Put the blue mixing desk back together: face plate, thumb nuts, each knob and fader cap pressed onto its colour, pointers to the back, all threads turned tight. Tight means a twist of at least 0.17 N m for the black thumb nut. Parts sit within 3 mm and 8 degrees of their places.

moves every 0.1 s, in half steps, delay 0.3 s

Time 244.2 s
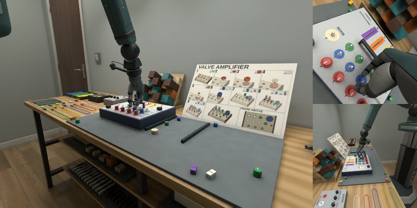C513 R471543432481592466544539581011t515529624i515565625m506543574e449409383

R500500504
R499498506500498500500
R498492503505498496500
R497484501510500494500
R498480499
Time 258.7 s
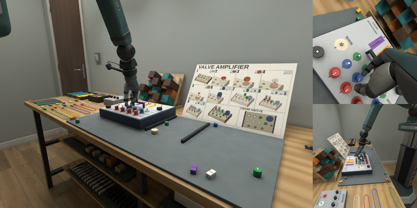C513 R466543438483592464539539583012t515528624i515566625m506544574e445410386

hold
hold
R503500502
R507498504
R505492503505502499500
R503484499509502496500
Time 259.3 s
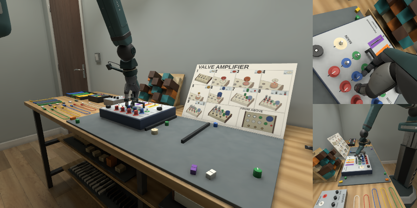C513 R466543437483592465540539583012t515528624i515566625m506544574e446410385

R499482497507500495500
R498484499
R500490500500500500500
hold
hold
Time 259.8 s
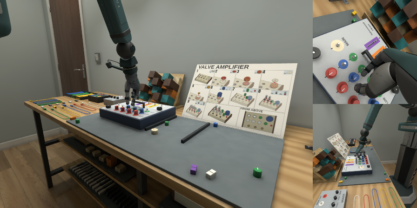C513 R467540438485594469541535584012t515528624i515566625m506544574e445407384

R500500500
Rt500504500i500495500
R497500501506500497500
R496500500514498492500t500504500i500495500
R494502499522498490500t500504500i500495500
R492502498529500487500i501495500
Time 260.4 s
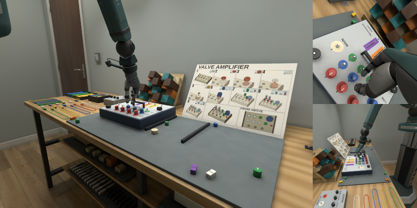C513 R467539438485594470541534585009t515530624i515564626m506544574e445406384

R492502498534500485500t500504500i501495500
R490504497535498484500t500504500i501494500
R490504497530498485500t500504500i500495500
R494502499523498488500t500504500i500495499
R497504501513500494500t500504500i500496499
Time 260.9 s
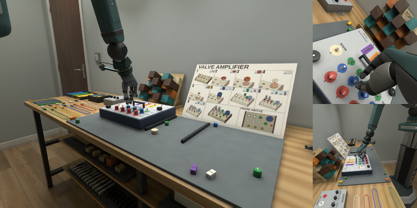C513 R466539438497600494543507590000t515535624i516556626m506544574e444404383

R498508499t500504500
R500510500t500505500
R500512500t500504499i501496499
R500516500500500500500t500506498i501493498m500500498
R501524503t501509496i502488496m500500497
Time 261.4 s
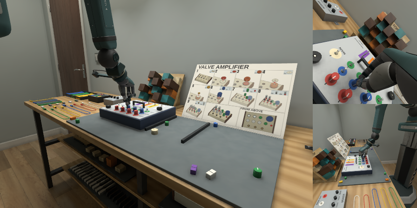C513 R465541438503600508542492590000t515539625i517552626m506544574e444406384

R501528503t501507498i502491497
R501528503t501508497i502490496m500500497
R502528501t502509497i502489496m500500497
Rt501511497i501488496m500500497
Rt501512496i502487495m500500497
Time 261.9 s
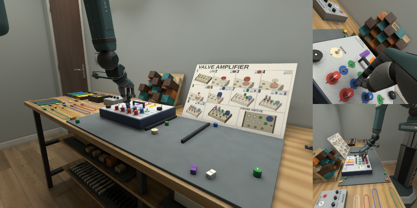C513 R464542438504600508542491590000t515540624i517552626m506544571e444407385

R501528503t502512496i503485495m500500497
R501524503t502512496
R501508503t501506498i501492497m500500501
R503490502t500495500i498502499m500499505
R520474498500504500500t499487501i496513500m500500506
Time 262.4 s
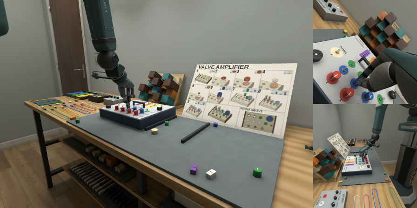C513 R465542438504600508542491590000t515541624i519552626m506544567e444407385

R543464490501506498500t500487500i498515500m500500506
R571470481498510496500i497513500
R595482477497514498500t500496500
R607492475497516498500
R612498471498516496500
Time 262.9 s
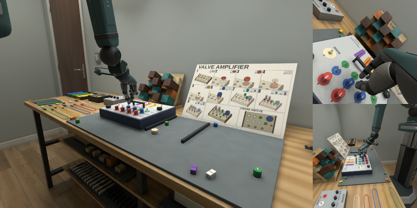C513 R471536437505600507545491589008t515530624i517563626m506544573e448402381

R612500471496516495500
R612500471495514497500
R612500471495514497500
R612500471498514496500
R613502469498512496500
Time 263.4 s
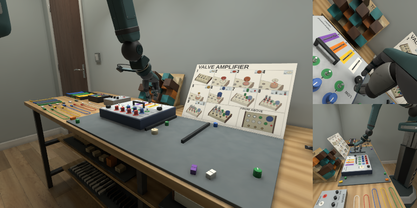C513 R496535431508600503556493582013t515527625i515566625m506544574e458403375

R613500469495512497500
R612500471495510497500
R612500471498510496500
R611508470497510498500
R605518471497508498500
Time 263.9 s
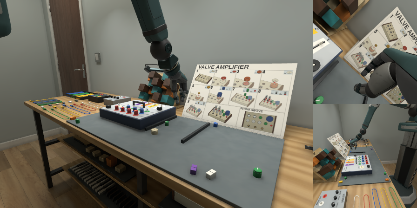C513 R529535423510599497566495575013t515527625i515566625m506544574e472412366

R588536477498506496500
R566550483499504497500
R537554489498502499500
R516546493
R504526498501500498500
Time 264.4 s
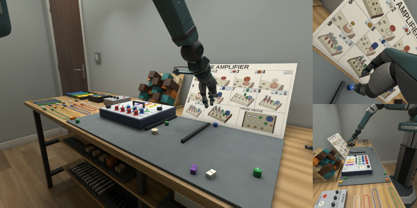C513 R554539416511599493572497570013t515527625i515566625m506544574e480424361

hold
hold
R502522501
R502542501
R502548501
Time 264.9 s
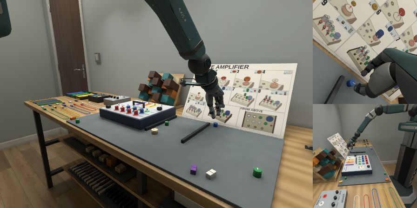C513 R559548415512599493573497569013t515527625i515566625m506544574e482435361

R499538502
R498522499
hold
R500500500
hold
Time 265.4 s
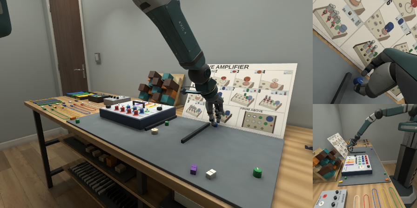C513 R560557415512599493573497569013t515527625i515566625m506544574e482445361

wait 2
Rt500506500i500496500
hold
Rt500506500i500495500
Rt500505500i500495500
Rt500505500i501495500
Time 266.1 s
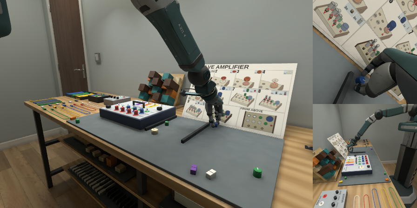C513 R560558415512599493573496569010t515530625i515565625m506544574e482445361

Rt500503499i500497499
Rt500507497i501494497m500500497
Rt501508497i501493497
Rt500509497i501492498m500500497
Rm500500497
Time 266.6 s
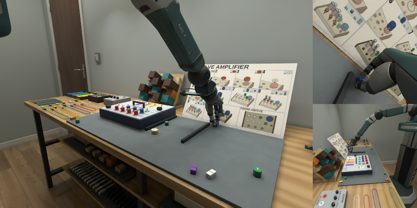C513 R560558415512599493573496569004t515534625i515562626m506544574e482445361

Rm500500497
Rt501508498m500500497
hold
Rm500500497
hold
hold
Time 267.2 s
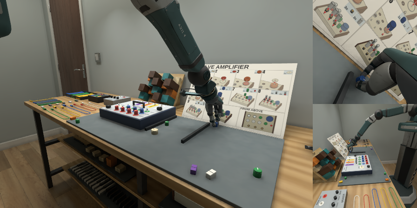C513 R560558415512599493573496569003t515535624i515561625m506544569e482445361

Rm500500497
hold
R500488500
R497466501m500501498
R483448506500498500500
R460438513500496500500
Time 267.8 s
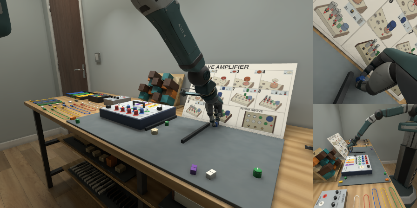C513 R560558415512599493573496569003t515535624i515561625m507544564e482445361

R432444521500492500500
R409460525499488502500
R394474531499484502500
R387484534499484502500
R387490534499484502500
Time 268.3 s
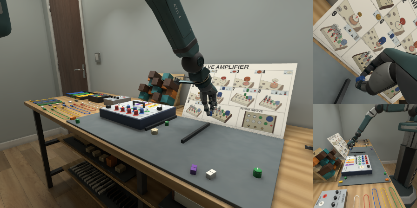C513 R551545417513599494570496571004t515535624i515561625m507545563e480428363

R386492535500482500500
R386490535500480500500
R386490535499480502500
R385490534499480502500
R385490534499480502500
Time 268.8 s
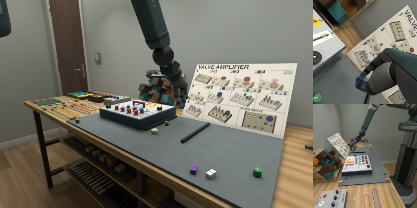C513 R519540427514599496557496582004t515535624i515561625m507545563e467412372

R385490537500480500500
R385490537500478500500
R385490534500478500500
R385490534499478502500
R389494535499478502500
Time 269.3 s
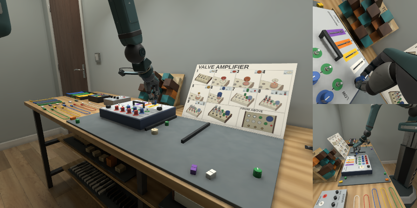C513 R492537435514599498542496591004t515535624i515561625m507545563e456406378

R393504532499480502500
R415514527502484501500
R447522515502490501500
R474520508
R491510504500498500500
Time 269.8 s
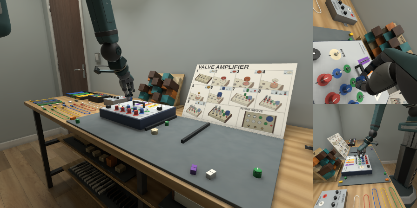C513 R461536444514599501521496598004t515535624i515561625m507545563e439403385

hold
R497500501
hold
hold
R499506497
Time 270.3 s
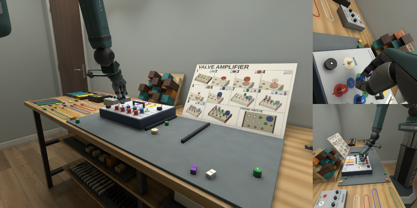C513 R456540446514599502517496598004t515535624i515561625m507545563e437405387

R499512495
R499514495
R501512498
R500512500
R500514500
